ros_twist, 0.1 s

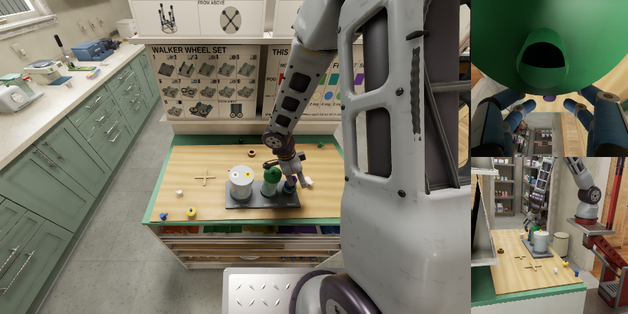R 597 -42 114, 0 -44 -90, 100 2 -1, 48, tips 18 -32 146, 18 32 146, -18 30 146, -18 -30 146. Base. Head 0 47. Camera 206 190 657, 68 0 -73, 0 -100 0

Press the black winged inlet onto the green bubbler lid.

twist: {linear: {x: 0.000, y: 0.000, z: 0.035}, angular: {x: 0.00, y: 0.00, z: 0.00}}
gripper: {position: 0.046}
thumb: {thumb_x: 0.000, thumb_y: 0.016, thumb_z: -0.001}
index: {index_x: 0.000, index_y: 0.000, index_z: 0.000}
middle: {middle_x: 0.000, middle_y: -0.013, middle_z: -0.002}
ring: {ring_x: 0.000, ring_y: 0.019, ring_z: -0.001}
cmd_vel: {linear: {x: 0.000, y: 0.000}, angular: {z: 0.00}}
head: {pan: 0.00, tilt: 0.00}
